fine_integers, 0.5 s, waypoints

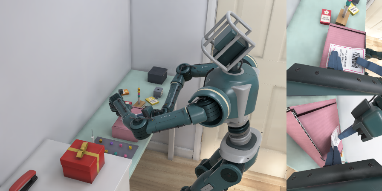R 496 93 94, 89 -11 -45, 46 11 88, 0. L 577 109 91, 13 -56 -82, -97 -22 0, 0. Base. Camera -365 1435 1222, 45 -72 -53, -85 -53 0
49590,9270,9386,14759,15358,7891,30,57658,10865,9081,20995,-16718,6644,0,0,0,0

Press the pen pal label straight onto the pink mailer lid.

49586,9273,9376,14760,15360,7890,1530,57668,10853,8326,21061,-16750,6508,14,-2,4,2
